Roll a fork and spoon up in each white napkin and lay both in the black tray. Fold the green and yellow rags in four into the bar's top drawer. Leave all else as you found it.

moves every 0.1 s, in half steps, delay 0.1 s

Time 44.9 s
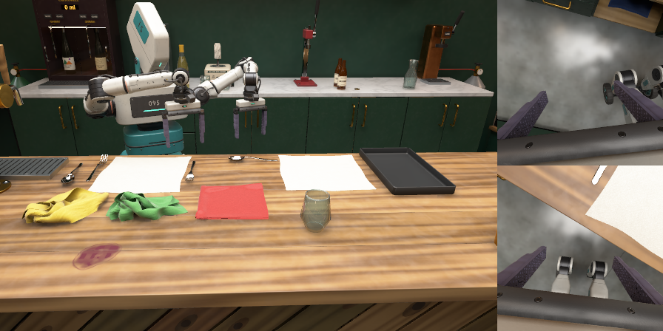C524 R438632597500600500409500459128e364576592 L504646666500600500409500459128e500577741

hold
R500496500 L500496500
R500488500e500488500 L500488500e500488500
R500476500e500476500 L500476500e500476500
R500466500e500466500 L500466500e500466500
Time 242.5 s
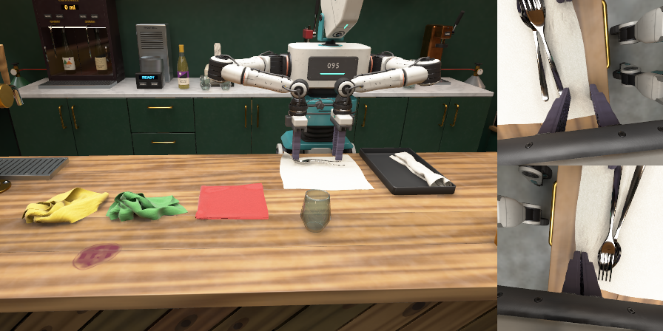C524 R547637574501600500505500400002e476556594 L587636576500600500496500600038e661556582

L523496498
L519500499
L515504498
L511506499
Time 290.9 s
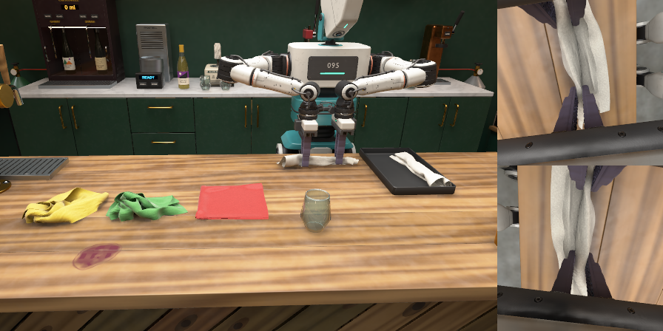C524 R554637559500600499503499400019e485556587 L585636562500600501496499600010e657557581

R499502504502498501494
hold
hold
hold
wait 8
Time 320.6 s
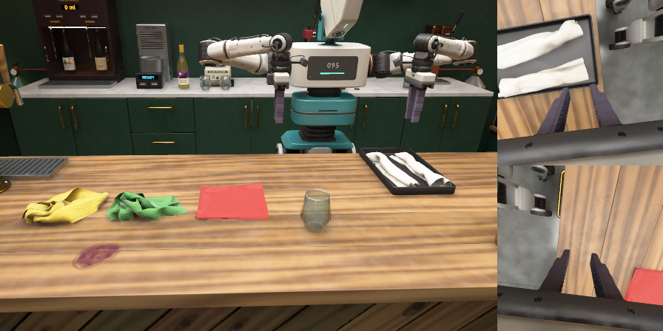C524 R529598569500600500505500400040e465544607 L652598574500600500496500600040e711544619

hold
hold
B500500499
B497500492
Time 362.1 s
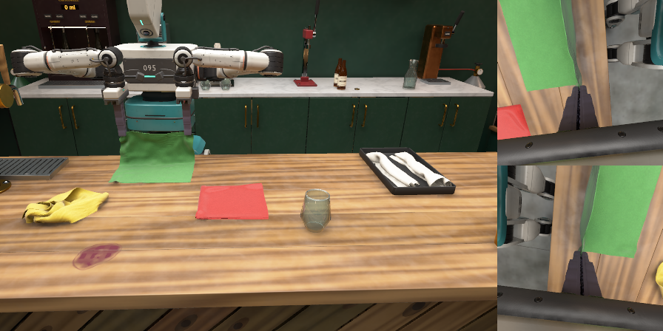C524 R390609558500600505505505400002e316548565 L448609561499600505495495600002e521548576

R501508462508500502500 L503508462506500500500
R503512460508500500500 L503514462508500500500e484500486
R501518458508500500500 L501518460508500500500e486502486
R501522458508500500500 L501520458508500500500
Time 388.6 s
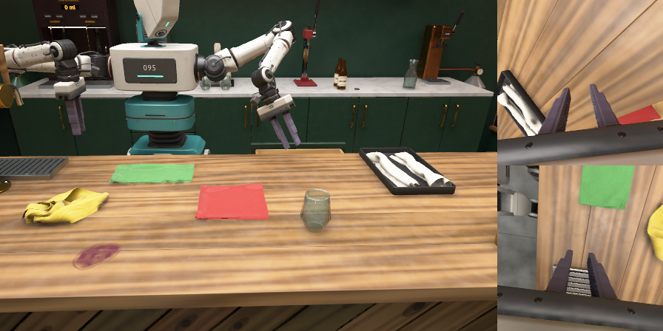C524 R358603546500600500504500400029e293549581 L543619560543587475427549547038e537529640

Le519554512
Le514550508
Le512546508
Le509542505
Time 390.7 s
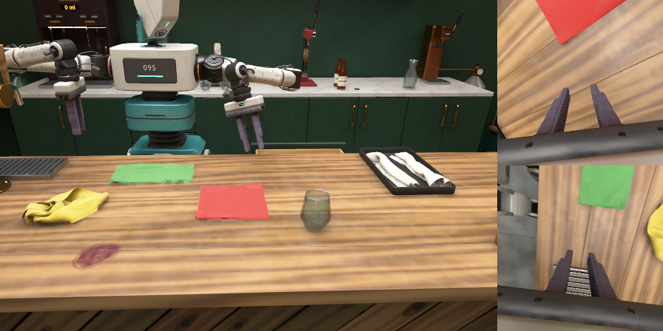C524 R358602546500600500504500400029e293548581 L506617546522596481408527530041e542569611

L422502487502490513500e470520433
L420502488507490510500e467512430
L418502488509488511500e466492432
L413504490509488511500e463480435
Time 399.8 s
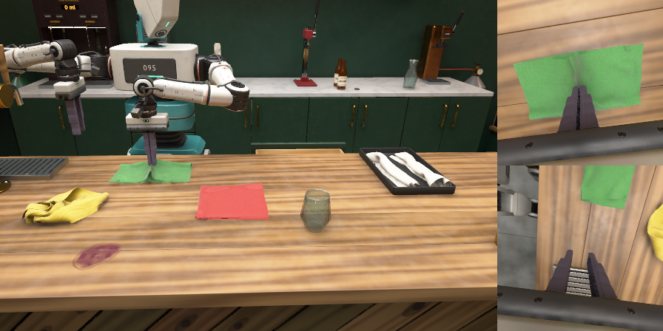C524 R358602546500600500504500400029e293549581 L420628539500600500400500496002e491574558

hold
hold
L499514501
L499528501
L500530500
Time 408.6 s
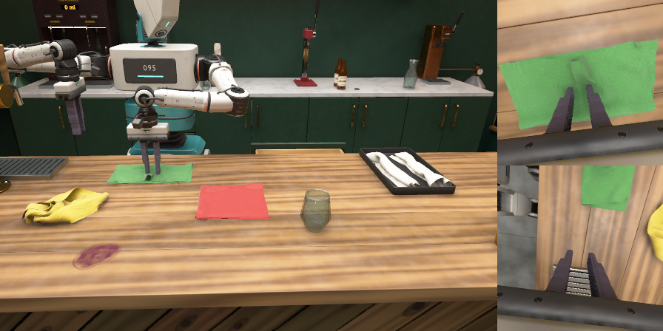C524 R358602546500600500504500400029e293549581 L419637539500600500400500495025e491578559

hold
hold
hold
L500504500500500500506
hold
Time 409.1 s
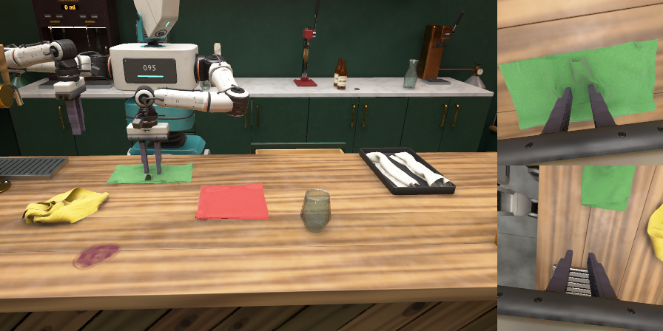C524 R358602546500600500504500400029e293549581 L419637539500600500400500495031e491578559

hold
hold
L501504501501500501507
hold
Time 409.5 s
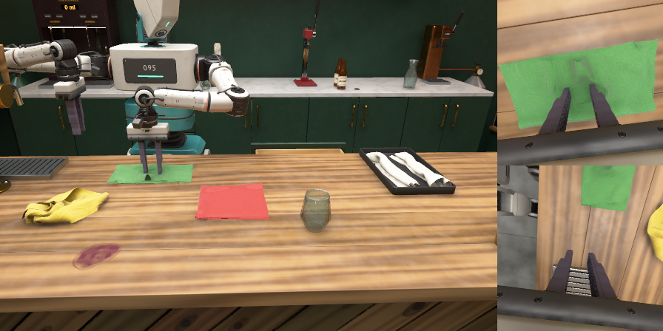C524 R358602546500600500504500400029e293549581 L419637539500600499400500495037e491578559

hold
hold
L500504500501500499506
hold
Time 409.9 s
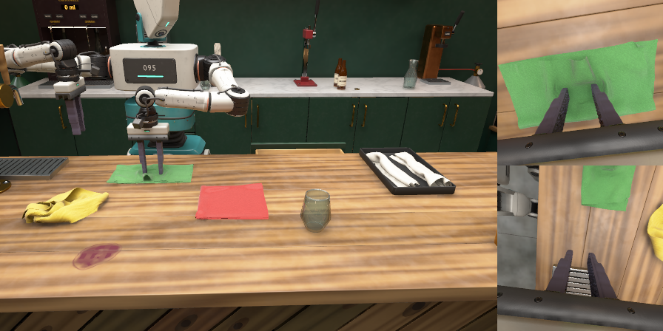C524 R358602546500600500504500400029e293549581 L419637539499600500400499495044e491578560

L501506499
hold
L503504500500500500507
hold
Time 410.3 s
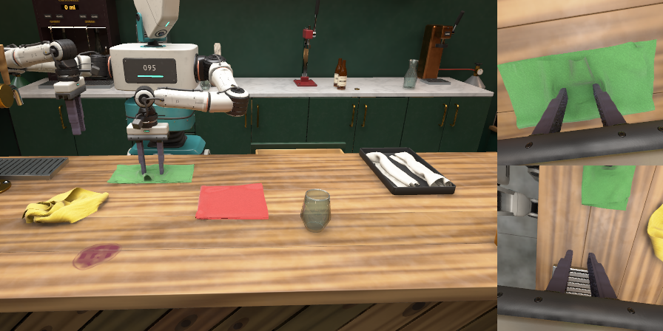C524 R358602546500600500504500400029e293549581 L419637539500600500400500495056e491578559

L500506500
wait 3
E493498
E471495
E438490
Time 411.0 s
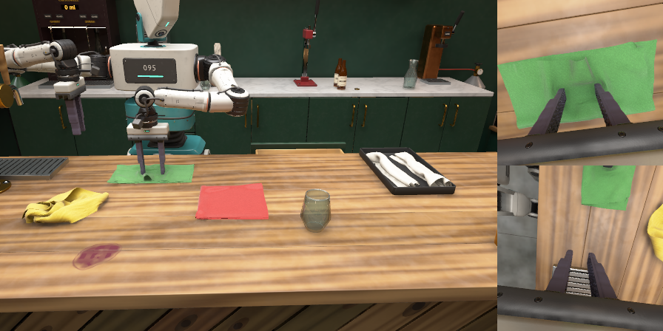C524 R358602546500600500504500400029e293549581 L419637539500600500400500495056e491578559

E405485
E380480
E368478
E369478
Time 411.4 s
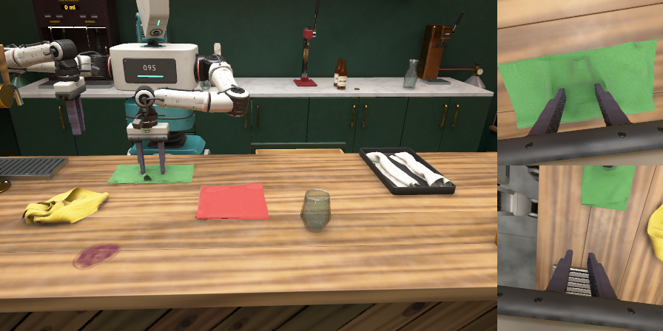C524 R358602546500600500504500400029e293549581 L419637539500600500400500495056e491578559

E385481
E414486
E449492
hold
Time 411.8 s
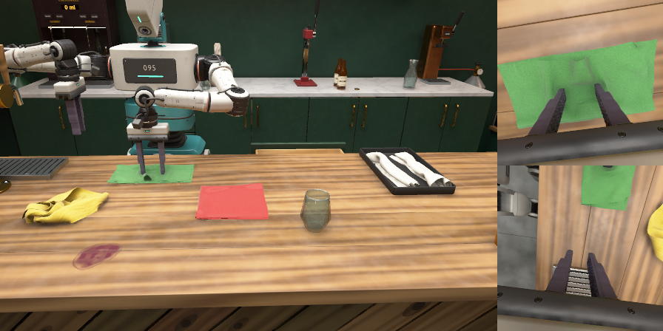C524 R358602546500600500504500400029e293549581 L419637539500600500400500495056e491578559

hold
hold
hold
hold
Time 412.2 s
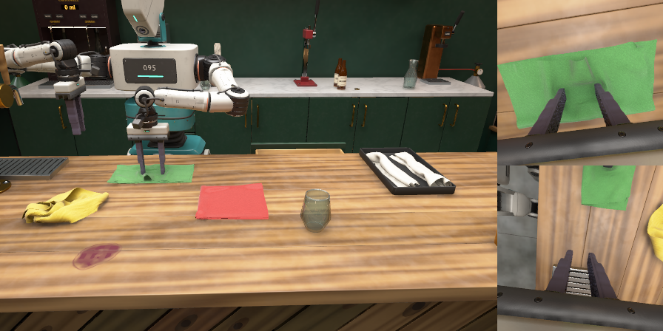C524 R358602546500600500504500400029e293549581 L419637539500600500400500495056e491578559

hold
R493494485 L500496500500500500497
R488486472 L498488500500502500494
R485482464 L496480499
R484484462 L494478499
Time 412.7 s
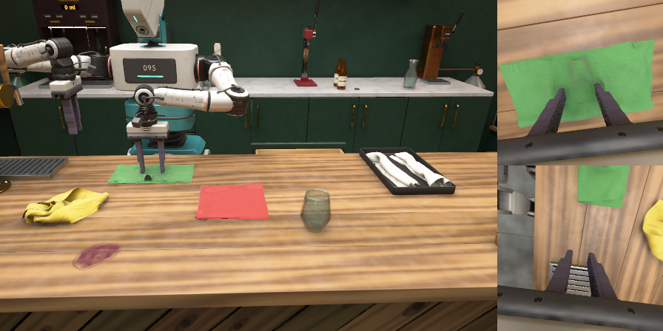C524 R356600542500600500504500400029e293548581 L419635539500600500400500496050e491578559

R485484456 L484476499500500500497
R484482450 L469476498500500500494
R485484448 L456480495
R488486449 L448484494
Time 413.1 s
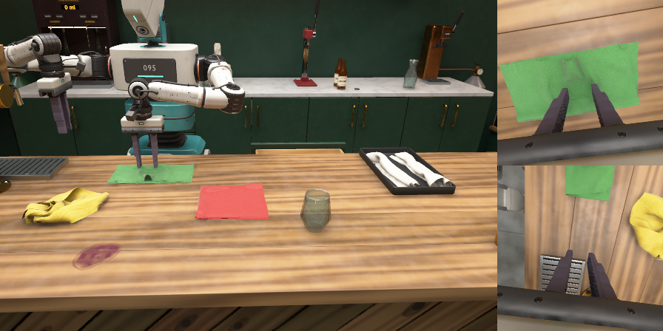C524 R353597532501600501504501400029e296547578 L414630538500600500400500496044e487575558

R488486453 L440492494
R489488457 L436500495
R493492465e518488488 L438504494
R494494473 L443506493
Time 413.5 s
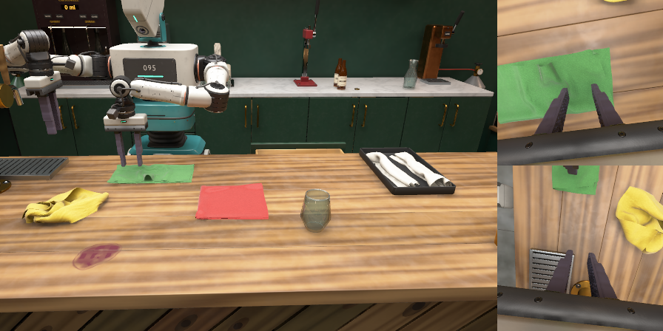C524 R350594522501600501504501400029e300546575 L401629537500600501400500496044e474574555

R496494482 L454510495
R498496488 L465512499
R498498492 L475516499
R499498496 L484518499
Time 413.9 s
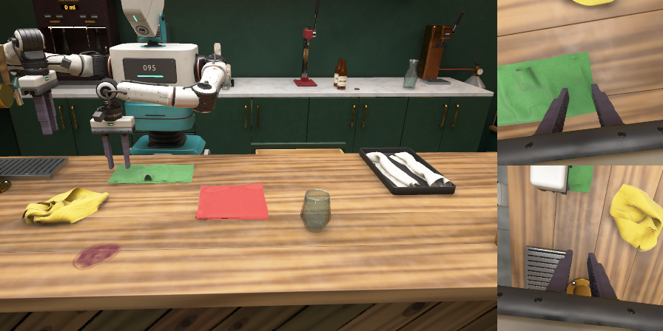C524 R350593518500600501504500400029e302545574 L391631536500600500400500496044e464574555

L492518500
L498518500
L500516500
L500514500
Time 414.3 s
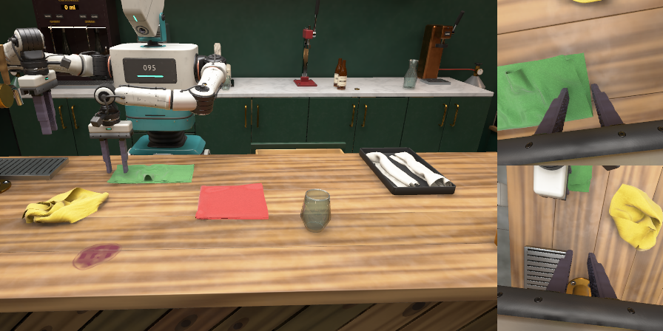C524 R350592518500600500504500400029e303545573 L390635536500600500400500496044e462576555

L500508500
hold
hold
L500502500
L500504500
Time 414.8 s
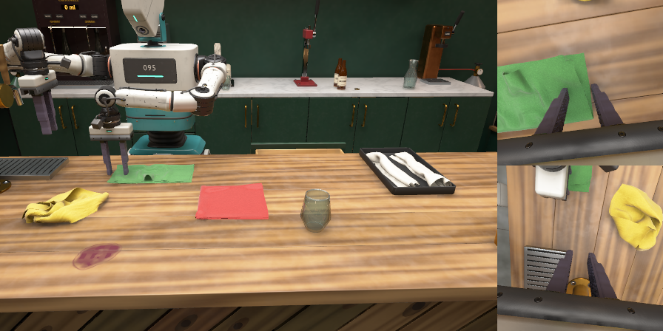C524 R350592518500600500504500400029e303545573 L390637536500600500400500496044e462577556

hold
L500502500
L500504500
L500506500
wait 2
L500506500500500500495
L502506500
L502504500
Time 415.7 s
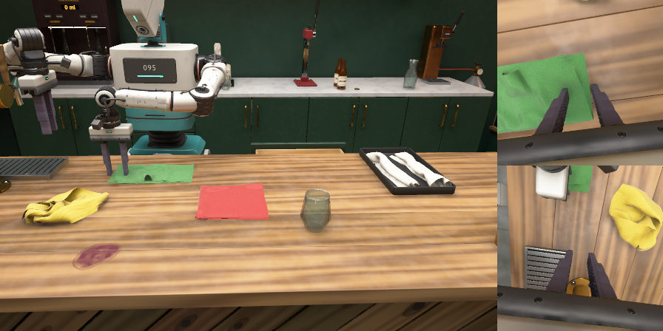C524 R350592518500600500504500400029e303545573 L390637536500600500400500496044e462577556

hold
L500506500
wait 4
L500508500
hold
L500506500
hold
hold
L500508500
hold
L500506500
hold
hold
L500508500
hold
hold
L500506500
hold
hold
hold
L500508500
hold
hold
L500506500
hold
hold
L500508500
hold
hold
L500506500
hold
hold
L500508500
hold
hold
L500506500
hold
hold
L500508500
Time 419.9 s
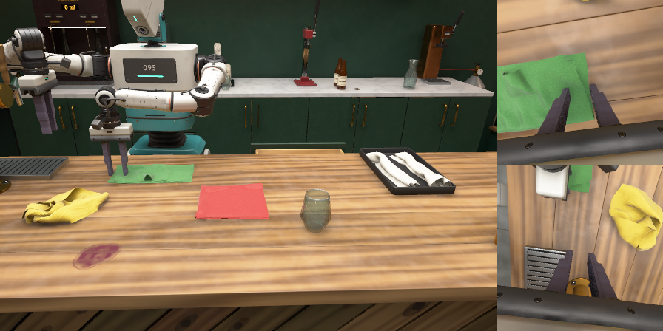C524 R350592518500600500504500400029e303545573 L390637536501600500400501496039e462577556

hold
hold
L500506500
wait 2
L502508500500500502494
hold
L506506501500500500490
L506508501
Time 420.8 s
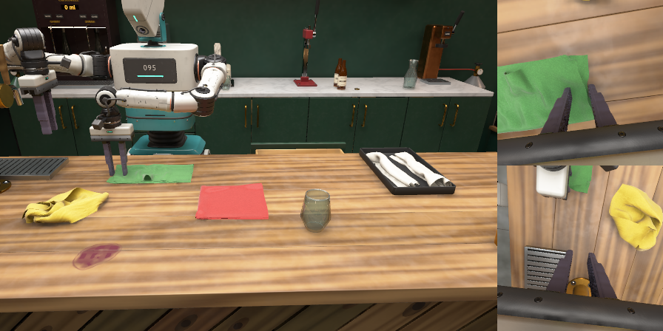C524 R350592518500600500504500400029e303545573 L390637536500600500400500496029e462577556

L508508500500500500494
L510506500
L510508500500500502494
L510508500
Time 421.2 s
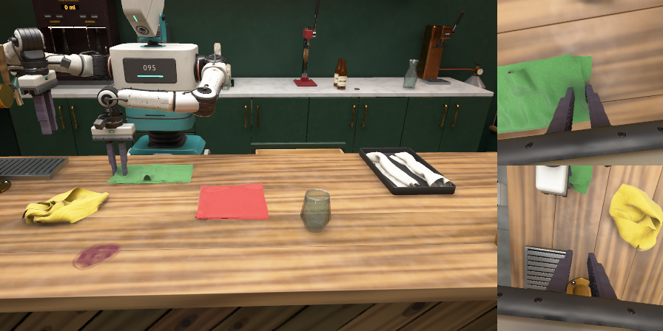C524 R350592518500600500504500400029e303545573 L392637536500600499400500496017e464577556

L510508500502500500495
L510508500
L510508500500500500496
L511506502
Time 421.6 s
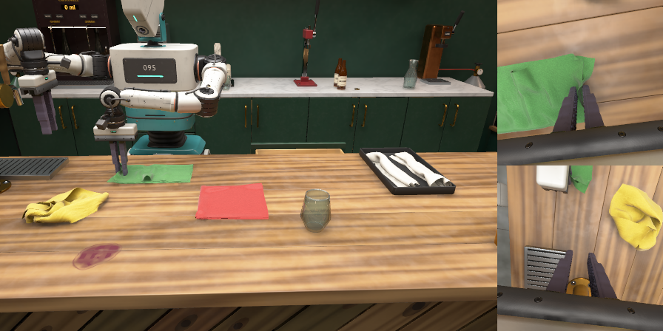C524 R349592518500600500504500400029e303545573 L393637536500600500400500496007e465578556

L508508500502500498495
hold
L504508501
L504506501500500500500
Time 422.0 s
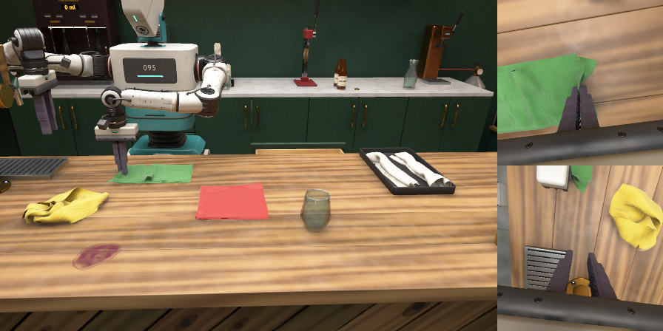C524 R349592518500600500504500400029e303545573 L394637536500600500400500496003e466578556

hold
L502508500
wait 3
L502506500
hold
hold
L504500499
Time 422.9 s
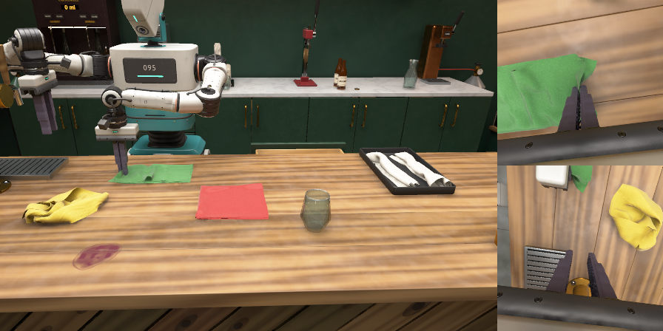C524 R350592518500600500504500400029e303545573 L394637536500600500400500496003e467578556

L504492501500498500500
L506482501
L506476501
L510470500500500502500
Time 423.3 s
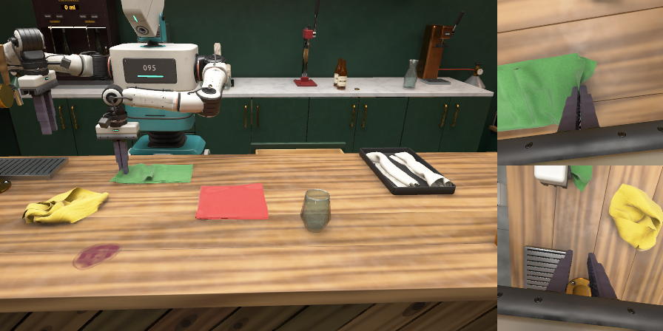C524 R350592518500600500504500400029e303545573 L395635537500600500400500495003e468577555

L516466501
L523464501501500504500
L527466501501500504500
L529470500501500506500
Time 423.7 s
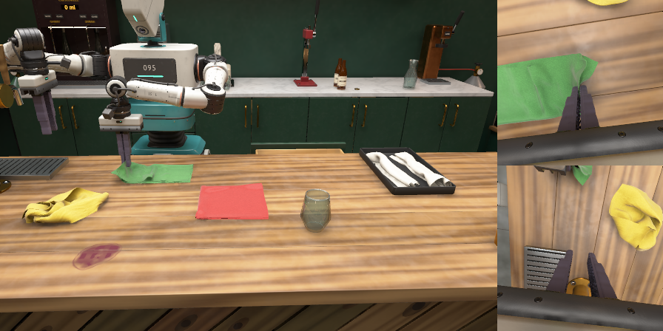C524 R350592518500600500504500400029e303545573 L399628537498600500400498495003e472575555

L529474502499500506500
L531478502500500508500
L531480502502500508500
L531484502501500506500
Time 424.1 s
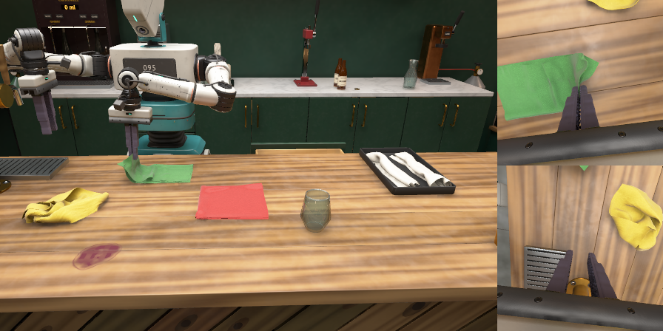C524 R350592518500600500504500400029e303545573 L405622537493600499400493495003e481574556

L533488501499500506500
L535492503500500508500
R500500500 L535494503500500508500
L535496501500500508500
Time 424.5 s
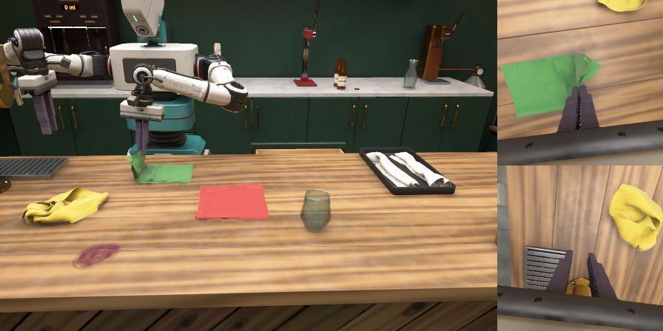C524 R349592518500600500504500400029e303545573 L413619537487599499401487495003e490574558

L537498501501500506500
L539498502501500506500
L535498503499500506500e545498521
L521498502
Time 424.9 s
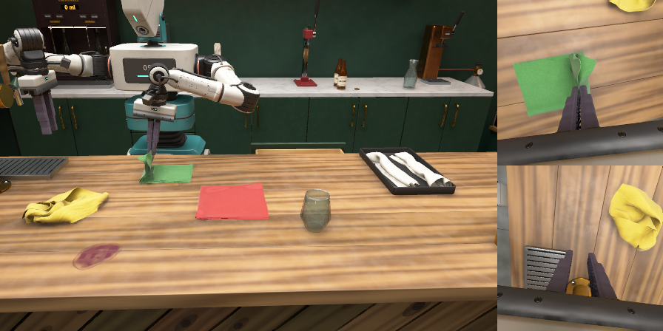C524 R349592518500600500504500400029e303545573 L421618538482598499402482495003e500576563

L506498501500500502500
L500500498
hold
L500500500
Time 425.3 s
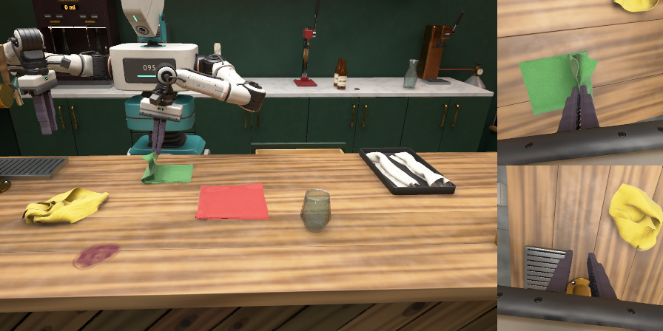C524 R349592518500600500504500400029e303545573 L424618538479598499402479495003e504576564

hold
L502500500
L512502500501500504500
L527504501500500508500
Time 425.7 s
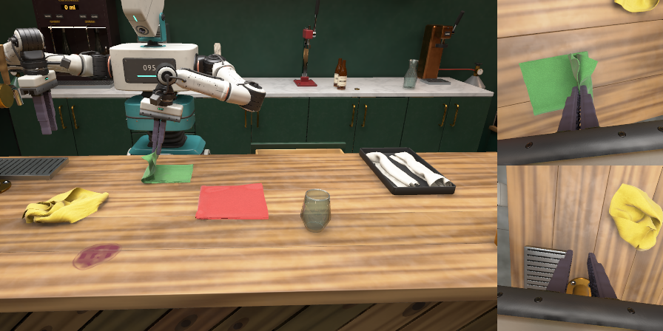C524 R349592518500600500504500400029e303545573 L424618538479598499402479495003e504576565

L531504502500500508500
L531506502500500508500
L527510501500500508500
L527510501499500506500
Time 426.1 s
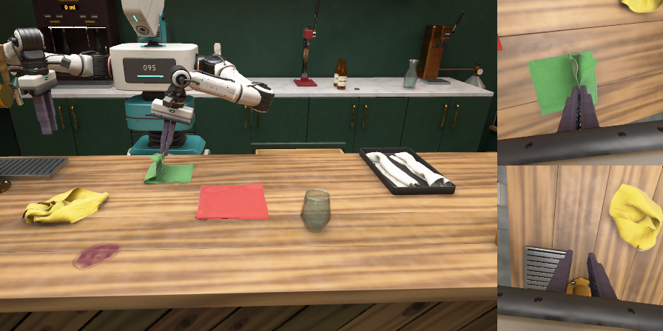C524 R349592518500600500504500400029e303545573 L431619538473596499404473495003e512577570

L525512501501500506500
L525516501502500508500
L523520501500500508500
L523522501500500508500
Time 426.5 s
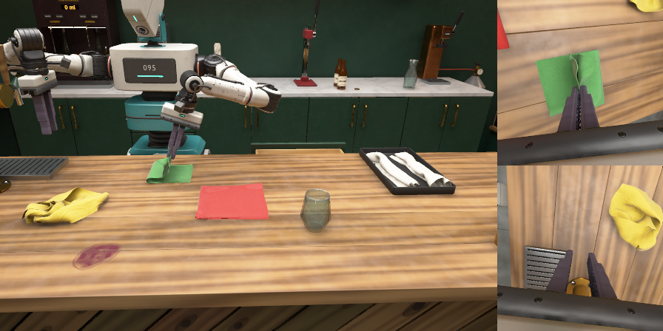C524 R349592518500600500504500400029e303545573 L437622538468595499406468495003e519580576

L520524500500500508500
L516522501499500506500
L515520501499500506500
L514520499499500504500
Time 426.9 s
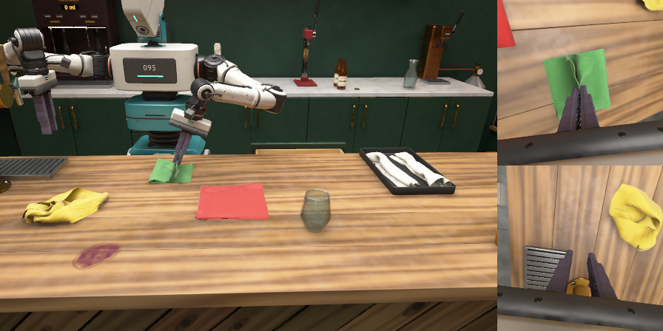C524 R350592518500600500504500400029e303545573 L441627539463593499407463496003e524582582

L512518500499500504500
L510516500499500504500
L506516501501500506500
L506516501501500504500
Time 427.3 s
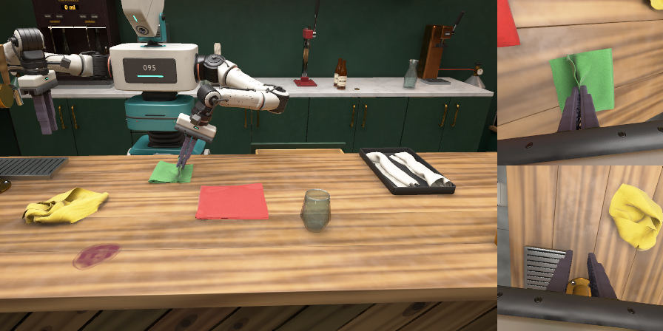C524 R349592518500600500504500400029e303545573 L443631539459591498409459496003e527583587

hold
hold
L500500500
hold
L500500500500500502517
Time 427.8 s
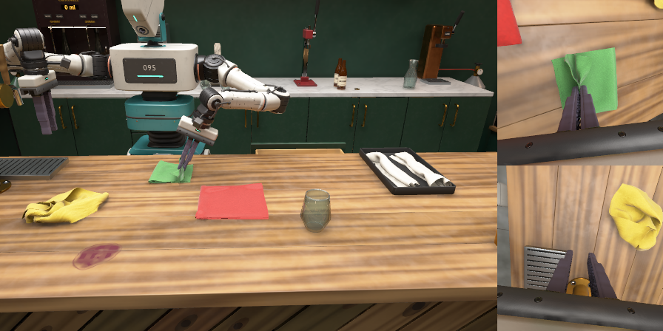C524 R349592518500600500504500400029e303545573 L444633539458591498409458496003e528584588

hold
hold
hold
hold
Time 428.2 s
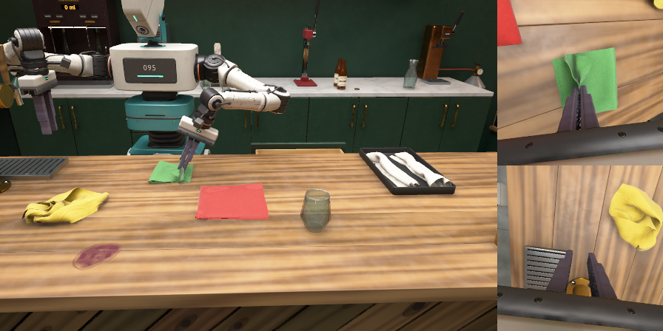C524 R349592518500600500504500400029e303545573 L444633539458591498410458496011e528584588

hold
hold
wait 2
L511500502
L523500501
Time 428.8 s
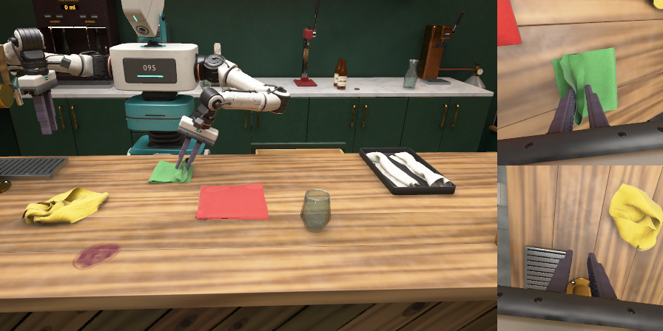C524 R349592518500600500504500400029e303545573 L444633539458591498410457496020e528584589

L529498502498500498500
L529498502
L529496502500500498500
L531494502501500496503
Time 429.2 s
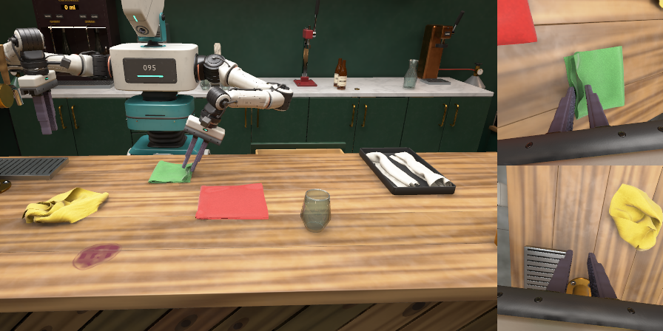C524 R350592518500600500504500400029e303545573 L450632539458591497409458496020e531582592

L529490500501500496500
L522486499501500494509
L512480500500500490500
L506474501501500485507
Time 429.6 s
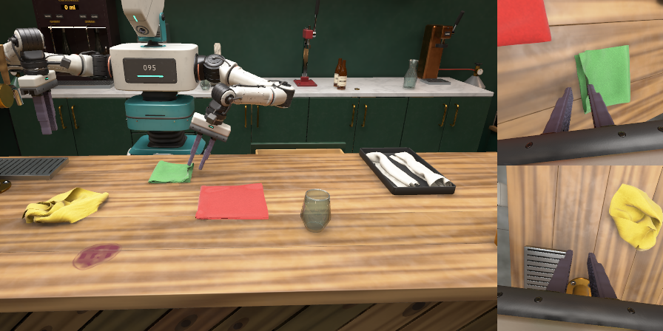C524 R350592518500600500504500400029e303545573 L456630539462593498408462495029e533580594

L502472502501500484500
L500472500501500484507
L492476500501500484500
L484480499501500484507
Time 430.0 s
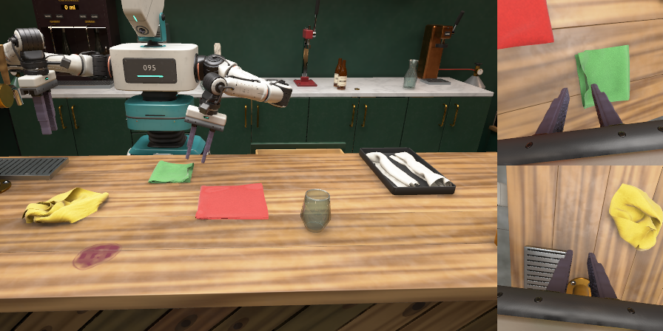C524 R349592518500600500504500400029e303545573 L456623539474596498404474495043e530578588

L471482500500500482500
L465486497501500484500
L475492499502500489500
hold
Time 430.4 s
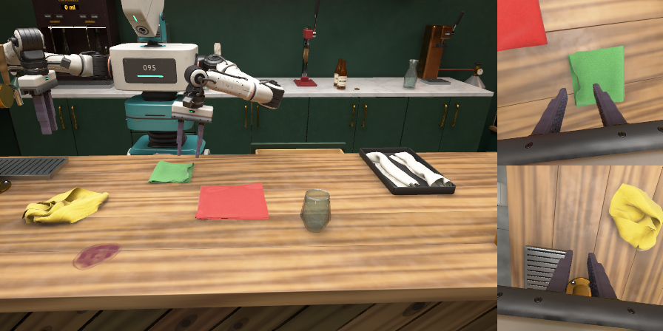C524 R349593518500600500504500400029e303545573 L450620539486599499401486495050e522577578

hold
hold
L471504498501502496497
L444504495500502492496e450492455
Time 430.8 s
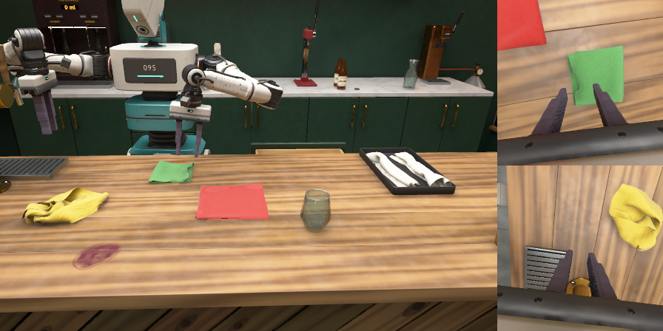C524 R350592518500600500504500400029e303545573 L449620539487599499401487495050e520576576

R498502498500498500500 L436506495500500490500e445476452
L440508494500500492500e442478457
L440512496500500492500e439492461
L438516498501500494500e440500467
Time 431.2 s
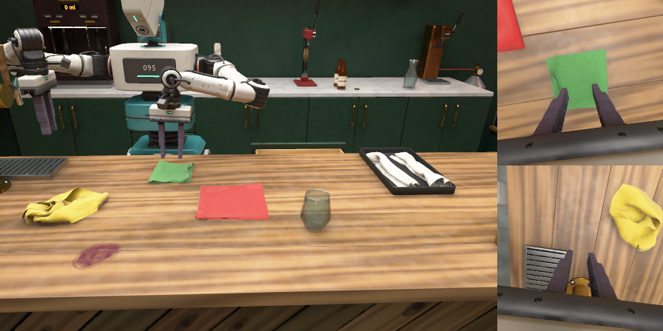C524 R349592518500600500505500400029e303545573 L435622538495600500400495496046e508573566

L444520497499500494500
L454522497499500494500
L469524498
L482526502
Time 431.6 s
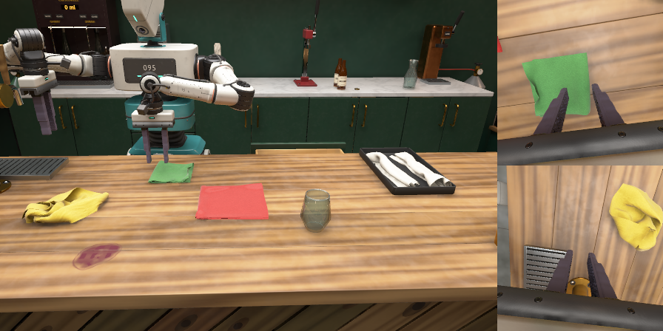C524 R349593518500600500505500400029e303545573 L424626537500600500400500496046e495574560

L492524500
L496524499
L496524501
L498520500
